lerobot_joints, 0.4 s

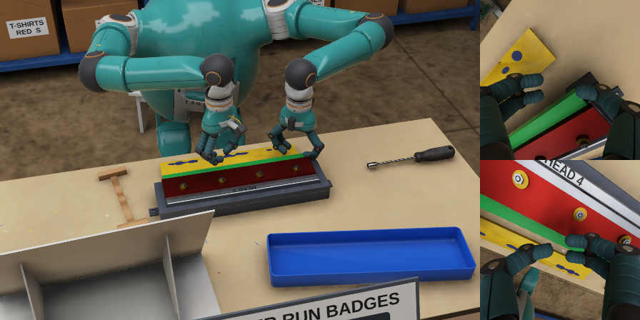R joints 128 45 -71 77 -79 100 -59, 564 -47 92, 0 1 -100, 52 -85 -1, 14, tips 0 -17 129, 12 14 130, -12 14 130. L joints 123 64 -79 99 -77 91 109, 526 150 33, -1 1 -100, 70 72 0, 38, tips 0 28 129, 12 -28 131, -12 -28 131. Torso joints 345. Base. Camera 1699 -270 1021, -76 18 -63, 23 97 -1
{"right_j1.pos": 127.8, "right_j2.pos": 44.8, "right_j3.pos": -71.1, "right_j4.pos": 77.3, "right_j5.pos": -78.8, "right_j6.pos": 100.3, "right_j7.pos": -58.7, "right_grip.pos": 11, "right_thumb_x.pos": 0.0, "right_thumb_y.pos": -16.9, "right_thumb_z.pos": 129.3, "right_index_x.pos": 11.5, "right_index_y.pos": 13.9, "right_index_z.pos": 130.4, "right_middle_x.pos": -11.5, "right_middle_y.pos": 14.0, "right_middle_z.pos": 130.3, "left_j1.pos": 123.4, "left_j2.pos": 63.9, "left_j3.pos": -78.9, "left_j4.pos": 99.0, "left_j5.pos": -77.3, "left_j6.pos": 91.1, "left_j7.pos": 108.5, "left_grip.pos": 30, "left_thumb_x.pos": 0.0, "left_thumb_y.pos": 27.5, "left_thumb_z.pos": 128.8, "left_index_x.pos": 11.5, "left_index_y.pos": -27.6, "left_index_z.pos": 130.7, "left_middle_x.pos": -11.5, "left_middle_y.pos": -27.9, "left_middle_z.pos": 130.8, "t1.pos": 345.1, "forward.pos": 0.0, "left.pos": 0.0, "turn_left.pos": 0.0}

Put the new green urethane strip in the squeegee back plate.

{"right_j1.pos": 126.5, "right_j2.pos": 42.7, "right_j3.pos": -69.4, "right_j4.pos": 69.9, "right_j5.pos": -82.3, "right_j6.pos": 101.8, "right_j7.pos": -107.9, "right_grip.pos": 11, "right_thumb_x.pos": 0.0, "right_thumb_y.pos": -16.8, "right_thumb_z.pos": 129.6, "right_index_x.pos": 11.5, "right_index_y.pos": 14.3, "right_index_z.pos": 130.8, "right_middle_x.pos": -11.5, "right_middle_y.pos": 14.4, "right_middle_z.pos": 130.7, "left_j1.pos": 123.5, "left_j2.pos": 62.7, "left_j3.pos": -78.9, "left_j4.pos": 96.8, "left_j5.pos": -77.7, "left_j6.pos": 91.2, "left_j7.pos": 106.6, "left_grip.pos": 28, "left_thumb_x.pos": 0.0, "left_thumb_y.pos": 24.6, "left_thumb_z.pos": 128.2, "left_index_x.pos": 11.5, "left_index_y.pos": -27.9, "left_index_z.pos": 130.8, "left_middle_x.pos": -11.5, "left_middle_y.pos": -28.2, "left_middle_z.pos": 130.9, "t1.pos": 345.1, "forward.pos": 0.0, "left.pos": 0.0, "turn_left.pos": 0.0}
